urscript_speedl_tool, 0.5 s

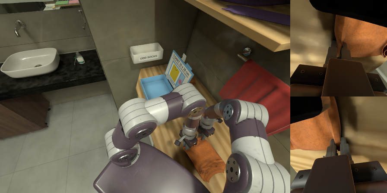R 369 768 264, 11 96 -24, -40 26 88, 12. L 255 768 206, 12 97 -23, 41 -26 -88, 13. Base. Head 35 52. Camera 1636, 0 79 61, 100 0 0

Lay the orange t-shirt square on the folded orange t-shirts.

speedl(in_tool([0.001, -0.003, 0.000, 0.00, 0.00, 0.00]), a=5) # right
rq_move(239) # right
speedl(in_tool([0.000, 0.002, 0.001, -0.01, 0.01, -0.01]), a=5) # left
rq_move(239) # left
set_base([0.000, 0.000, 0.000])
set_head([0.00, 0.00])
